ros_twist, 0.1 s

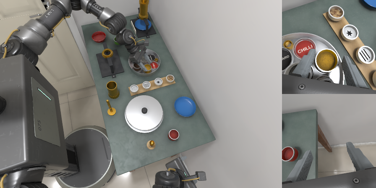R 572 -339 997, 64 7 -77, 10 -99 0, 70. L 616 234 929, 46 -43 -77, -68 -73 0, 55. Base. Camera 368 -295 1697, 17 42 -89, 94 -34 2

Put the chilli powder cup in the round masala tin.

right_twist: {linear: {x: 0.000, y: 0.000, z: 0.000}, angular: {x: 0.00, y: 0.00, z: 0.00}}
right_gripper: {position: 0.070}
left_twist: {linear: {x: -0.013, y: -0.204, z: 0.040}, angular: {x: 0.00, y: -0.01, z: -0.04}}
left_gripper: {position: 0.058}
cmd_vel: {linear: {x: 0.000, y: 0.000}, angular: {z: 0.00}}
